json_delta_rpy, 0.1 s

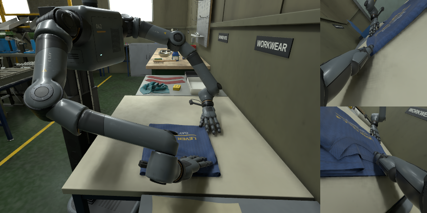R 560 -255 773, 14 20 -97, 35 91 24, 28, tips 58 103 74, 33 143 97, 6 153 101, -22 145 97. L 585 132 765, 14 -27 -95, -27 92 -30, 28, tips 58 -103 74, 33 -143 97, 6 -153 102, -22 -144 97. Base. Camera 639 -751 1268, -31 87 -39, 94 34 -1

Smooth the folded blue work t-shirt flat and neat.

{"right": {"grip": 0.28}, "left": {"position": {"x": -1.9, "y": 5.2, "z": 0.2}, "thumb": {"thumb_x": 2.1, "thumb_y": 0.4, "thumb_z": -0.9}}}
